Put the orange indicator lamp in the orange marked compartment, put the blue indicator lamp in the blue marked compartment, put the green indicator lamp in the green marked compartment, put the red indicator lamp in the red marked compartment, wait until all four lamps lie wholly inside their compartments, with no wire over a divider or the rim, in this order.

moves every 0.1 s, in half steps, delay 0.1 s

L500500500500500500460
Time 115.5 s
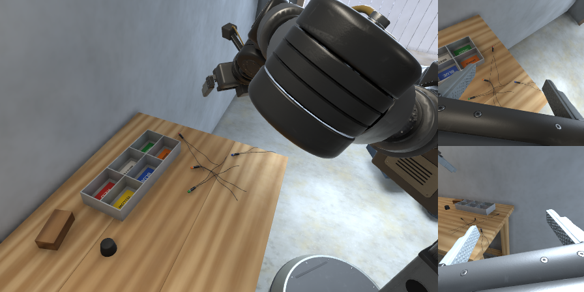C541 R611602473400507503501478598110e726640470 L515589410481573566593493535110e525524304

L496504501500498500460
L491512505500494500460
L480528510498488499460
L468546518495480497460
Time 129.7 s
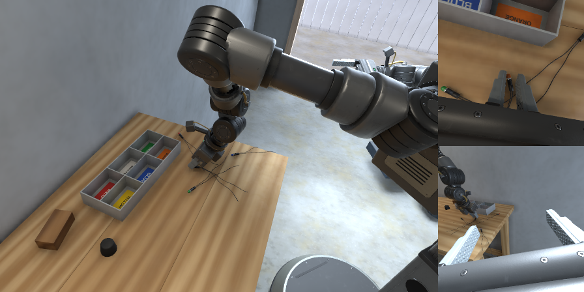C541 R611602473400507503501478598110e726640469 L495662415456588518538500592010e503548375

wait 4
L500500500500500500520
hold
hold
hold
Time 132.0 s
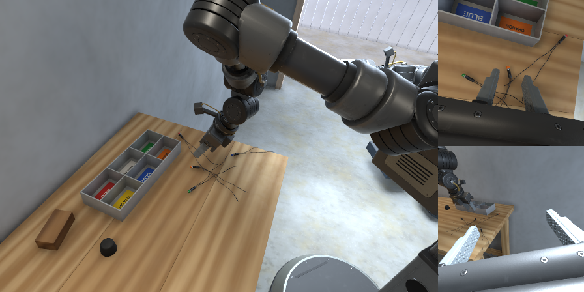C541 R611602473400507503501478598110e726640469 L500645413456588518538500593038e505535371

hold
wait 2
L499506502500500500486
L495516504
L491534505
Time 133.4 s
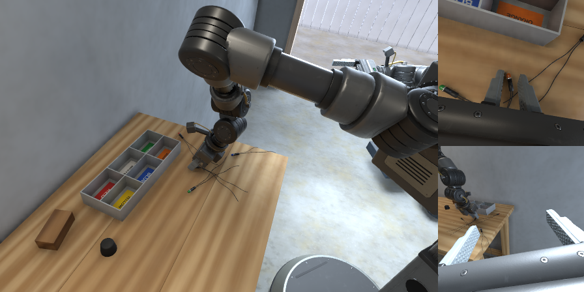C541 R611602473400507503501478598110e726640469 L496664415455588517537500593024e503549377

L500502500
hold
L500500500500498500483
hold
hold
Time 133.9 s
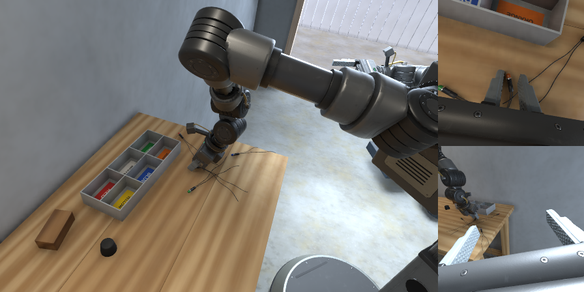C541 R611602473400507503501478598110e726640469 L495664415455588517536500593023e503549377

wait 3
L500500500500500500497
hold
hold
L500492500500502500500
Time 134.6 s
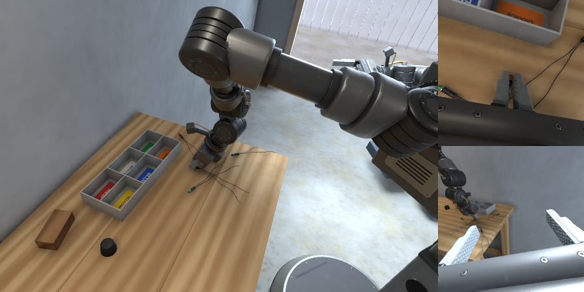C541 R611602473400507503501478598110e726640469 L495664415455588517536500593008e503549378

L498482501500506500500
L498464501500510500500
L497446503502516501500
L493424504502522501500e497462421
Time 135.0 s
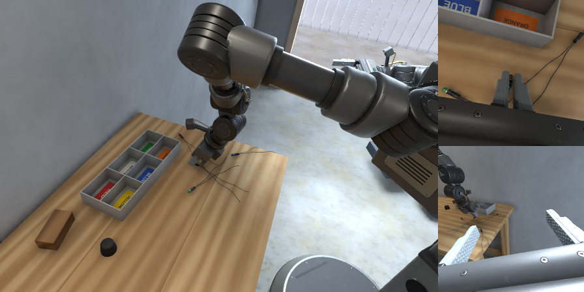C541 R611602473400507503501478598110e726640469 L495659415456588519540500591008e503547375

L492408507503526503500
L490394507503530503500
L490386509503532503500
L488380510503534503500
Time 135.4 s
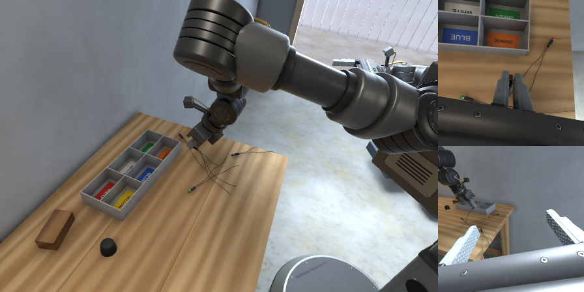C541 R611602473400507503501478598110e726640469 L493641417459586529557499582008e503539357

L488382510503534503500
L481390512503534503500
L470400520503534503500
L456420528503534503500
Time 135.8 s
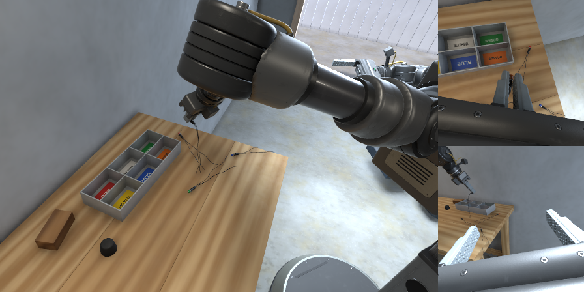C541 R611602473400507503501478598110e726640469 L490618419466585541575498566008e506534337

L444436536503534503500
L435458541503532503500
L429472543503530503500
L433486541503526503500
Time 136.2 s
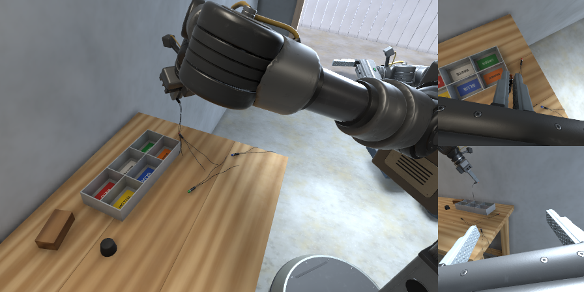C541 R611602473400507503501478598110e726640469 L479606426475583549588499548008e507534332

L443492534503520503500
L461496524501512504500
L477496515501508502500
L490498507
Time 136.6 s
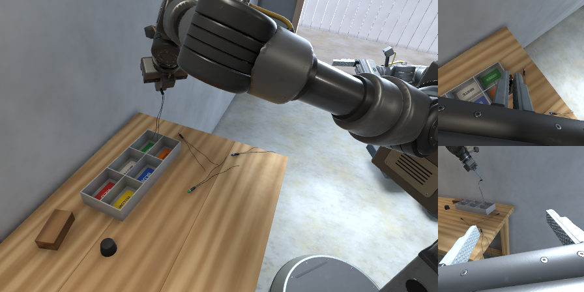C541 R611602473400507503501478598110e726640469 L469605432480583553593500536008e506533338

hold
hold
hold
hold
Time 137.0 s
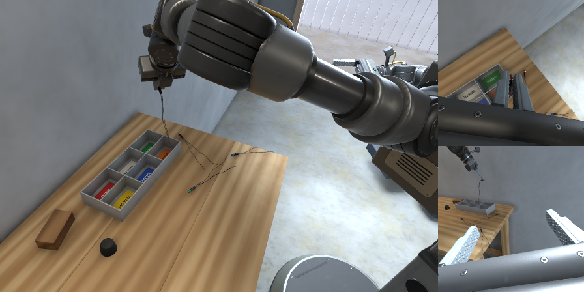C541 R611602473400507503501478598110e726640469 L468605433480582553594500535008e506532340

hold
hold
hold
hold
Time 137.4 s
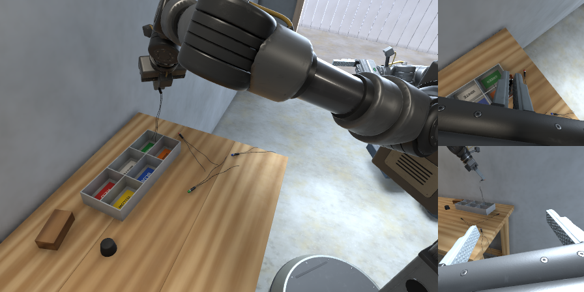C541 R611602473400507503501478598110e726640469 L468605433480582553594500535008e506532340

hold
hold
hold
hold
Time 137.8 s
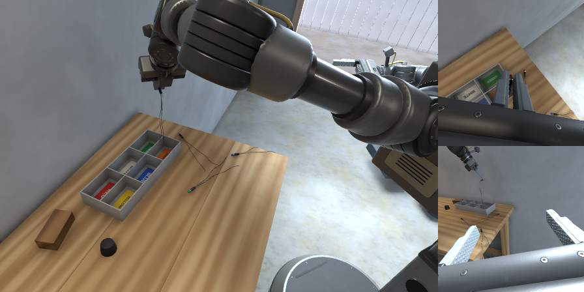C541 R611602473400507503501478598110e726640469 L468605433480582553594500535008e506532340

hold
hold
hold
hold
